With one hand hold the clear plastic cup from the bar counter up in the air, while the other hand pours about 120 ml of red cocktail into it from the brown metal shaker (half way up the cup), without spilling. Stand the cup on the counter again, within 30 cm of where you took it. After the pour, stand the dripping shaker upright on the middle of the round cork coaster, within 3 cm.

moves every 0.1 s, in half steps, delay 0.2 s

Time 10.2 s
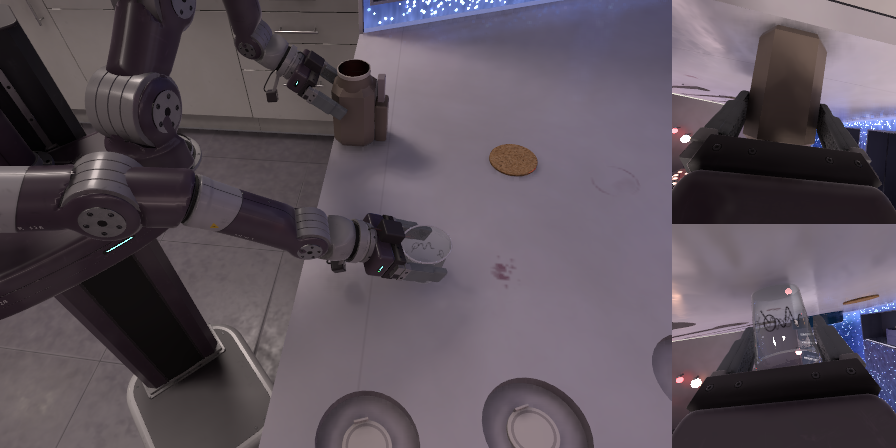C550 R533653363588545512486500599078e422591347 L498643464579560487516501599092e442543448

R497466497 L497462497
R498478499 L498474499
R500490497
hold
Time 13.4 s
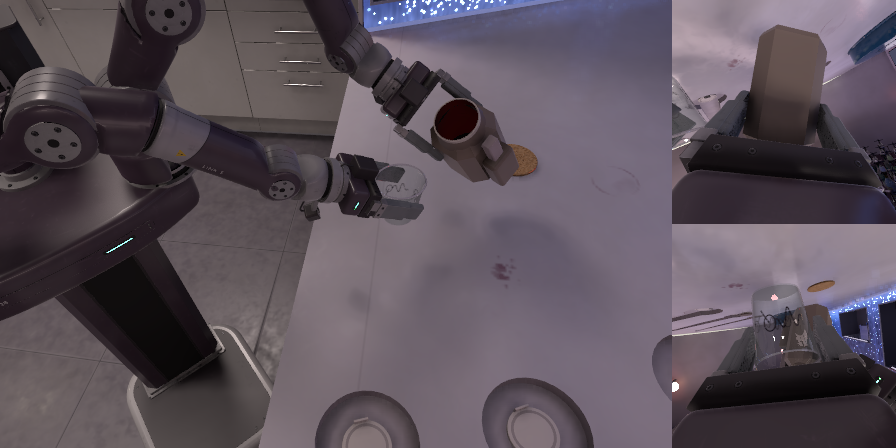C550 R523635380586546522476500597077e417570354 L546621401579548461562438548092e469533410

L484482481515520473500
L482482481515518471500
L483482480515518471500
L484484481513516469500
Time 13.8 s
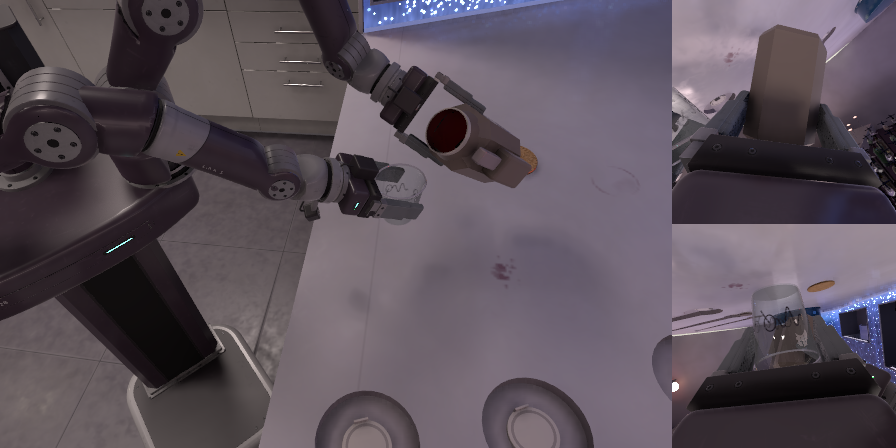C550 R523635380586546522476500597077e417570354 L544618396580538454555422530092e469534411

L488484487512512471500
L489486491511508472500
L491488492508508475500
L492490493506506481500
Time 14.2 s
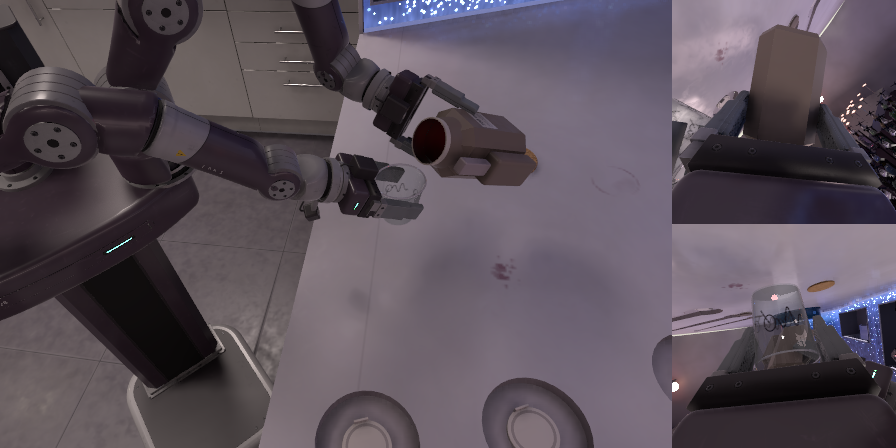C550 R523635380586546522476500597077e417570354 L542615392582526449539409516092e471537412

L493494496504502490500
hold
L496494499
hold
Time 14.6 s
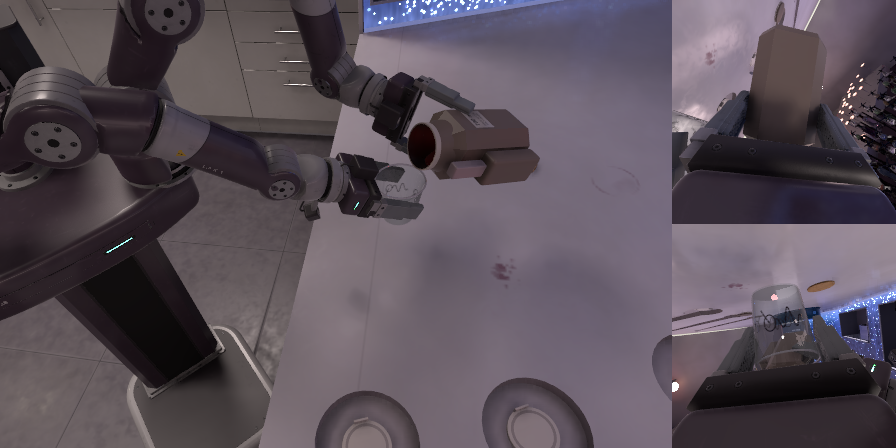C550 R523635380586546522476500597077e417570354 L541615391582520447530405510092e472538413

hold
Re502506501 L497496500498500496500e510502506
hold
hold
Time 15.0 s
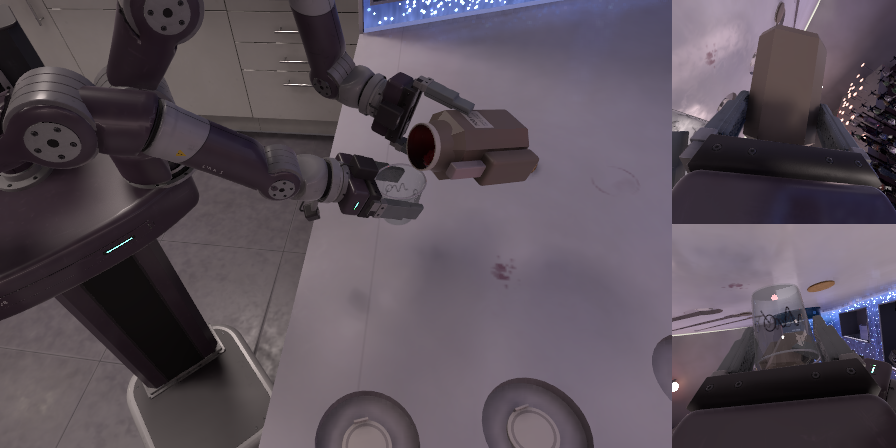C550 R523635380586546522476500597077e417570354 L541614391582520447530405511092e472538413

hold
hold
R494496500 L494492500
R494496500
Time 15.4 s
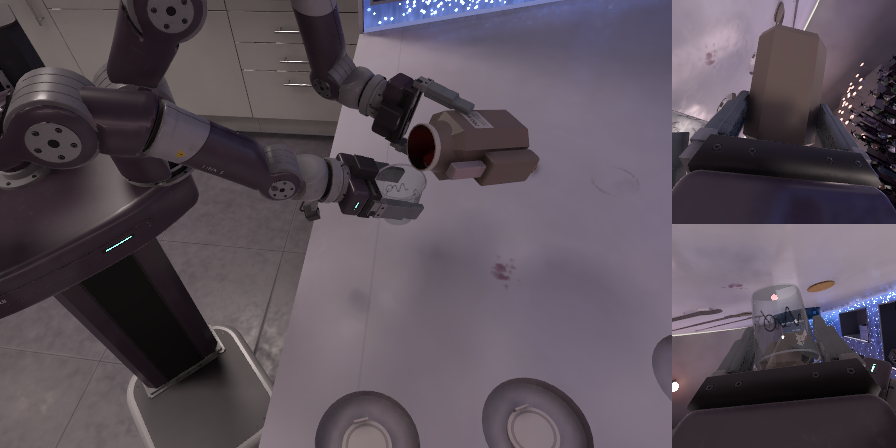C550 R523635380586546522476500597077e417570354 L541615391583520447529405511092e472538413

L494494500
hold
hold
hold
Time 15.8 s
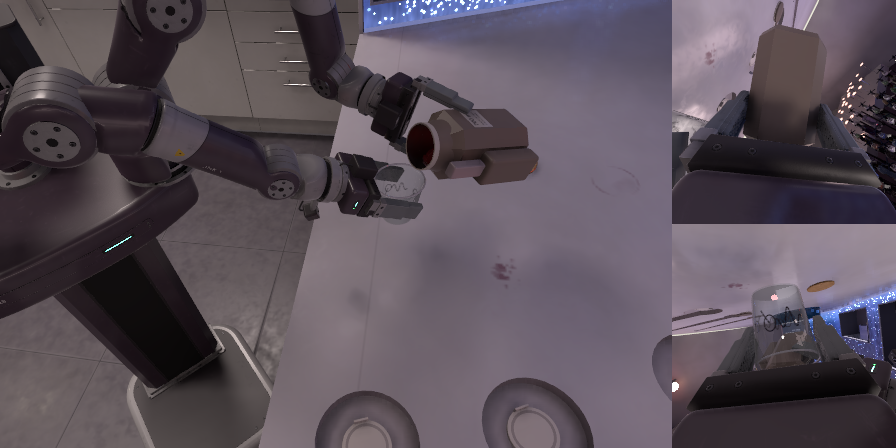C550 R522635380586546522476500597077e417570354 L540614391583519447529405511092e472538413

hold
hold
hold
hold
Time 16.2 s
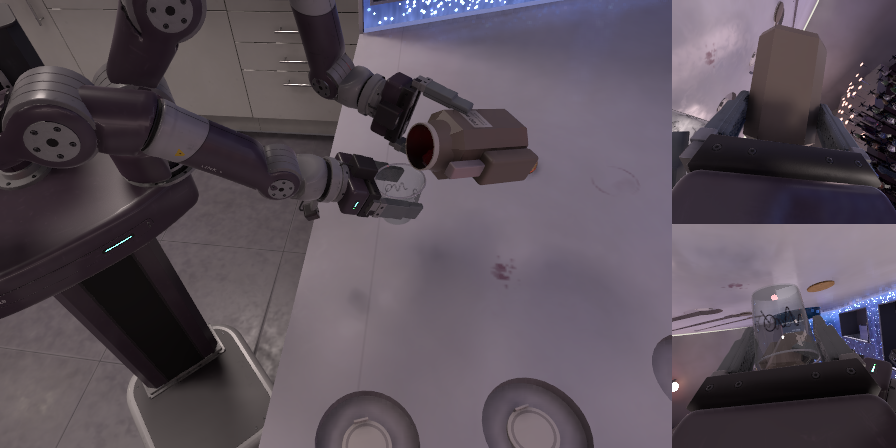C550 R522635380586546522476500597077e417570354 L540614391583519447529405511092e472538413

hold
L496490499502500489500
L494488498507500480500
L494488498508500478500
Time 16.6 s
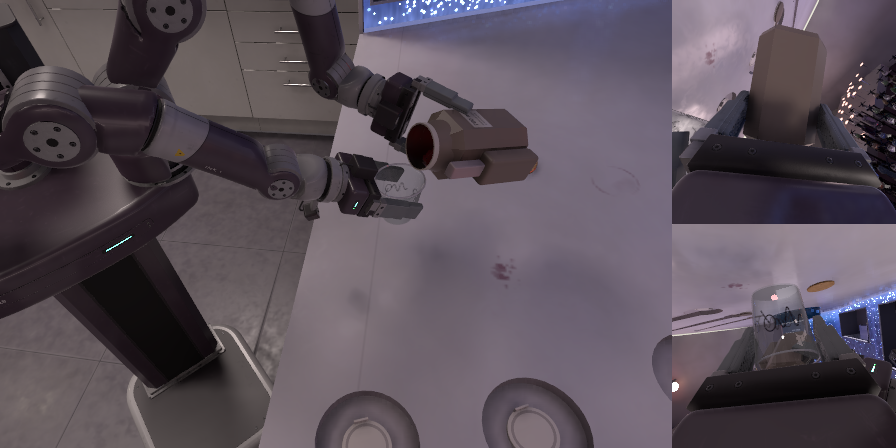C550 R522635380586546522476500597077e417570354 L540614391583519447528405511092e472538414

L496490499506500481500
L494490500504500483500
L493492499505500485500
L493490499503500487500
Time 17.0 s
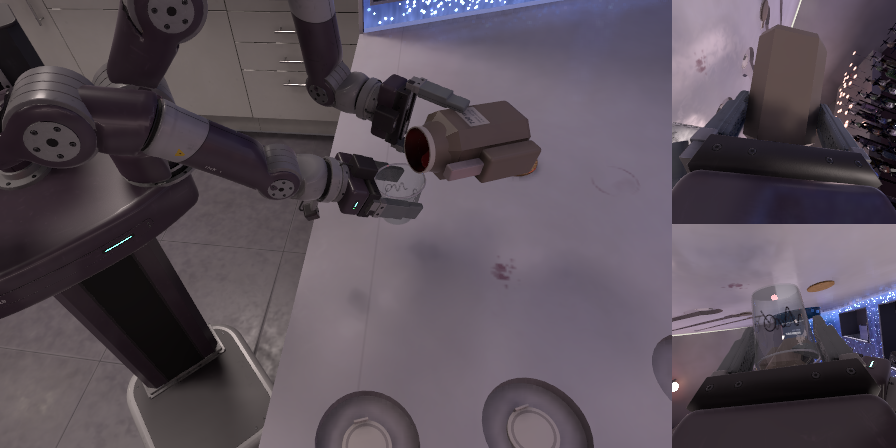C550 R522635380586546522476500597077e417570354 L540613391585510448515401505092e474541414

L494488498503500487500
L494490498502500489500
L494490498502500491500
L496492499501500493500
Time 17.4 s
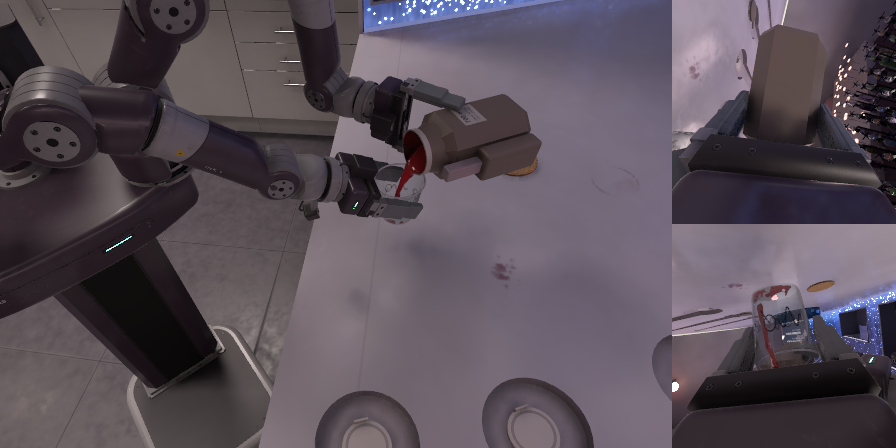C550 R522635380586546522476500597077e417570354 L539612391586505448507400502092e475542415

hold
hold
hold
hold
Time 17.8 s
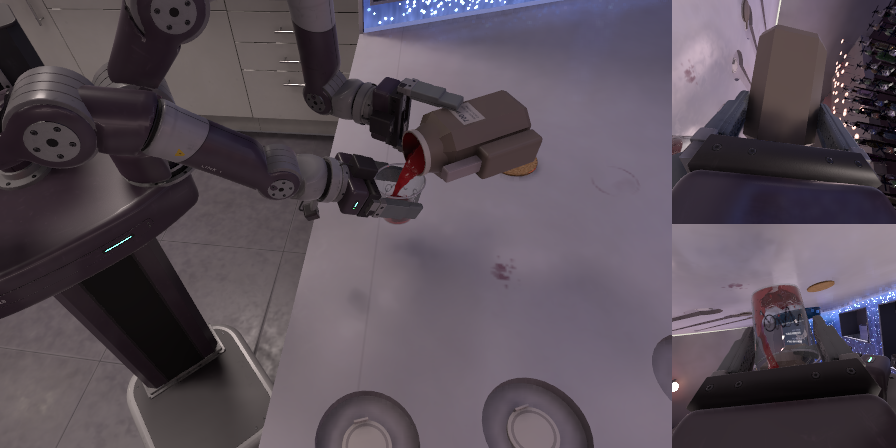C550 R522635380586546522476500597077e417570354 L539611391586502448503400501092e475543415

hold
hold
L496494499500500497500
L496492499
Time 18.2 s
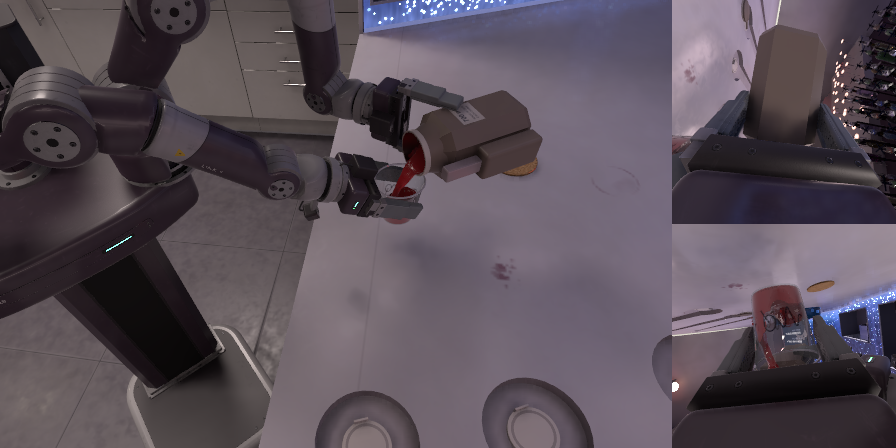C550 R522635380586546522476500597077e417570354 L539611391586502448503400501092e475543415

L499498502495500509500
L503506503490500523500
L503510503487500531500
L502510504485498532500
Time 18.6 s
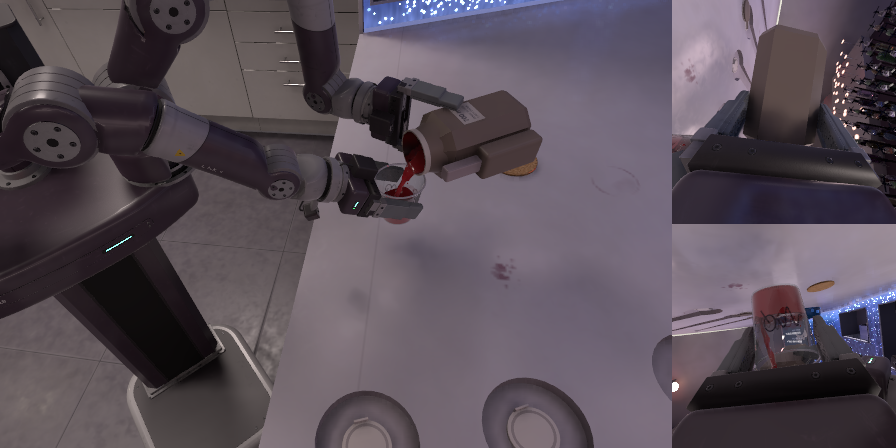C550 R523635380586546522476500597077e417570354 L540611391585506448509400502092e474541414

L503508505485496529500
L505506507485496529500
L508504509485494529500
L511504515485490529500
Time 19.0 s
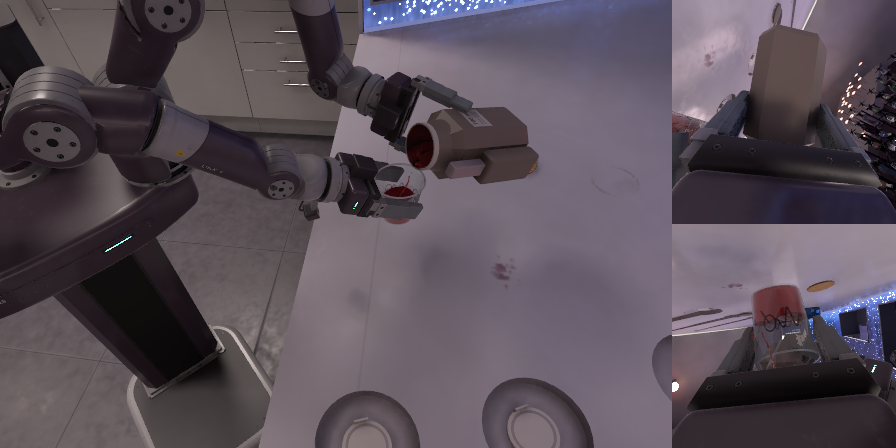C550 R522635380586546522476500597077e417570354 L541615392583522448533406513092e471536413

R499502492501502498500 L518504519486488528500
R504508483 L526504522485486527500
R510514477500504500500 L532504525483484525500
R512514474500504500500 L535504527483482525500
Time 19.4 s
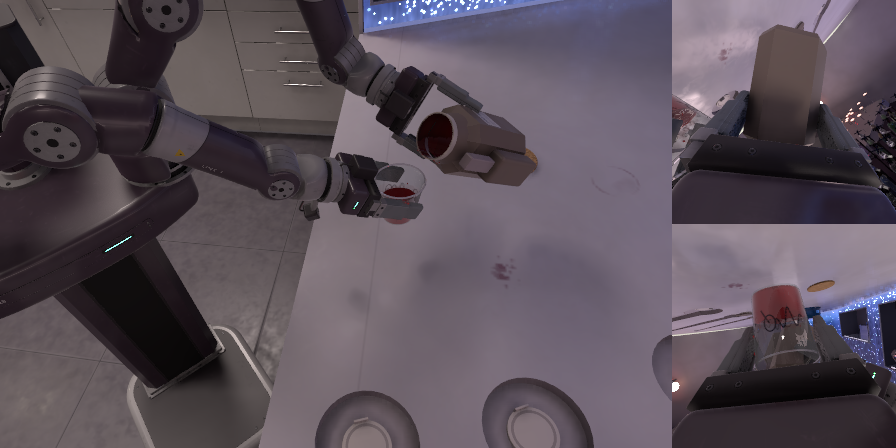C550 R523635380586546521476500597077e417570354 L544616395579535450551417523092e470534412

R512516471500504500500 L535504530483482525500
R513518469498506499500 L534502534483480522500
R513520466498506499500 L533504539482480521500
R513518466501506498500e515526489 L533506542480480520500e509512508
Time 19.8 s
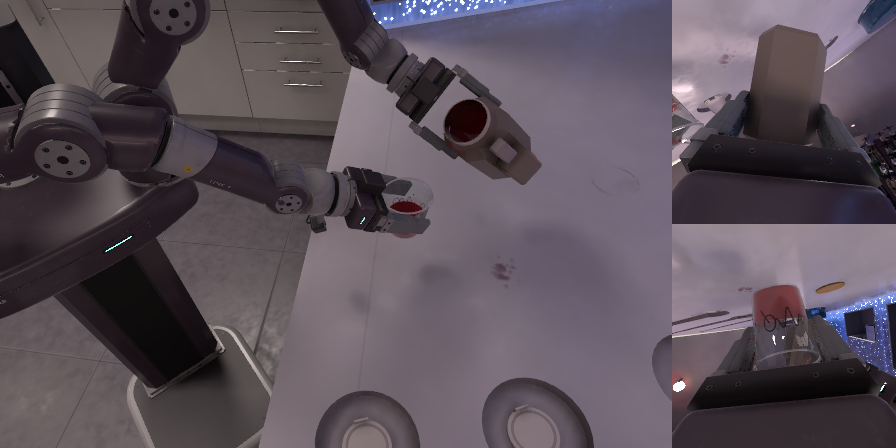C550 R526640374587546519479500598077e419576351 L553619401576547456564436541092e472535412

R513518469501506498500 L534508546480478520500
R511520469500504500500 L535508549479478519500
R511518472500504500500 L536508553480476517500
R507522477500504500500 L535508554480476517500
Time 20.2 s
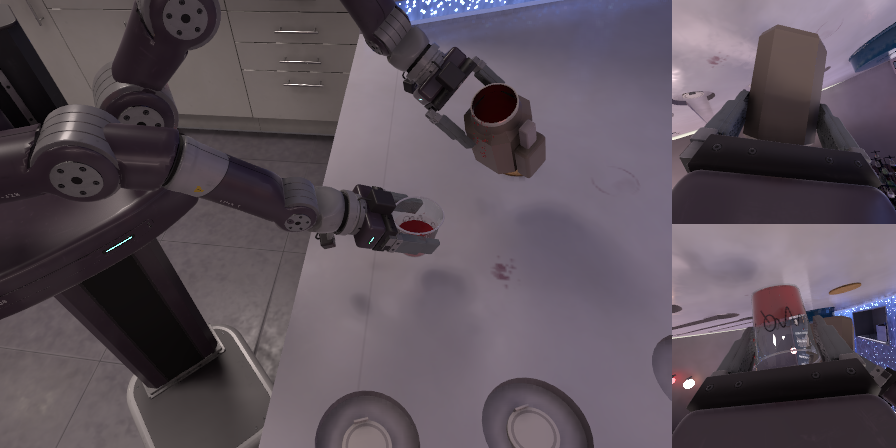C550 R530644368588546515483500599077e421580349 L560621409574554460566452557092e475538414

R503522484 L534510556478476516500
R501522490 L537508555477476514500
R498522493 L538508554477474512500
R495520496 L538508554477474512500
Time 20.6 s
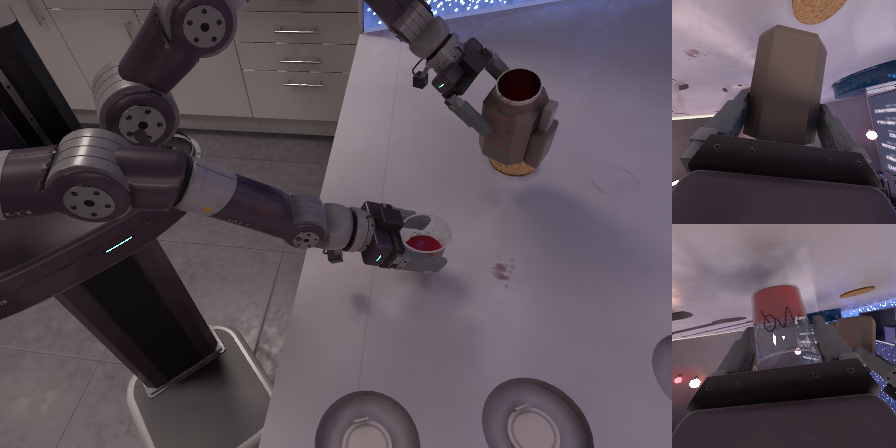C550 R532650363588546513485500599077e422588347 L570625422572560464560474576092e480547420

R494516498 L538514548477476512500
R494512500 L536522544477478509500
R494510500 L524540531483484504500
R496506499 L508554515
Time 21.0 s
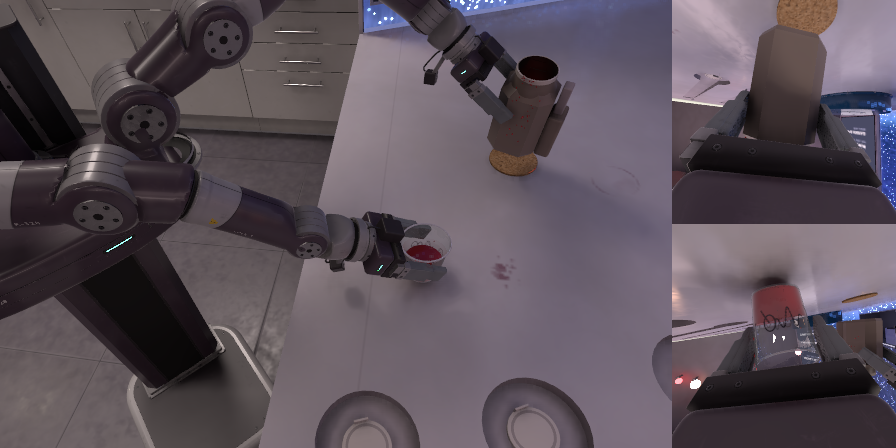C550 R532654362588546513485500599077e422592347 L578628431571561466549492587092e484556423

L499552502498496499500
R494498498 L494538498
L494518498
hold
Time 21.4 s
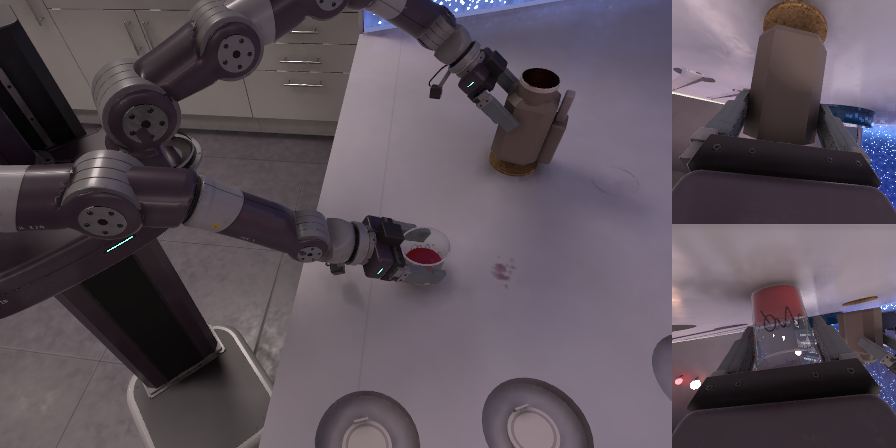C550 R533656363588546513485500599077e422594347 L582639436572561467542500591092e487567426

hold
hold
hold
R492488506 L478484483507508495500
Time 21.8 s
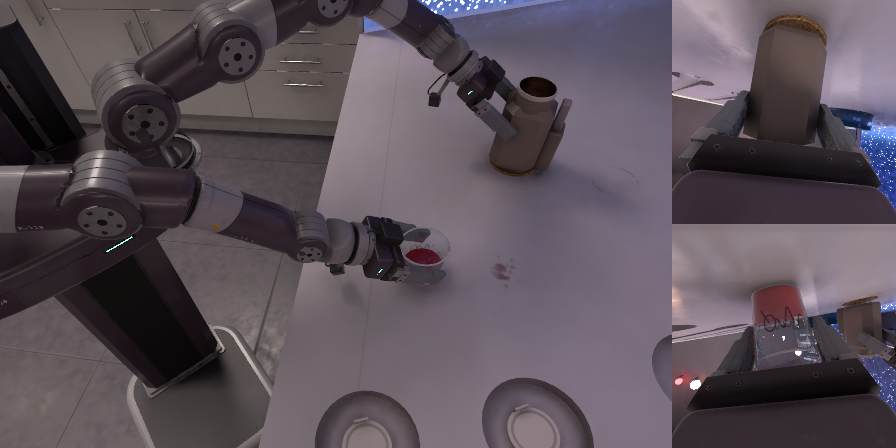C550 R532657363588546513485500599077e422594347 L582642436572561467542500591092e488569427

R485478514 L458474466513516491500
R481470518500498500500 L444466454519522487500
R482468521500496500500 L437464448523526486500
R482464524500494500500 L438462444522526484500
